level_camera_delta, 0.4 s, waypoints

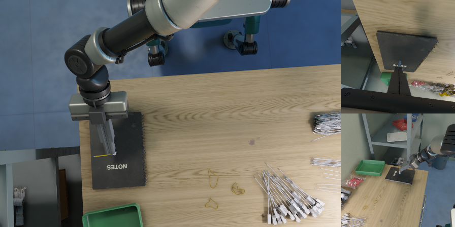R -157 858 -19, 5 70 -71, 100 -3 5, 0. Camera 918, 0 100 8, 100 0 0

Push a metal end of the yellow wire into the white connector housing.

R501509500501500500504
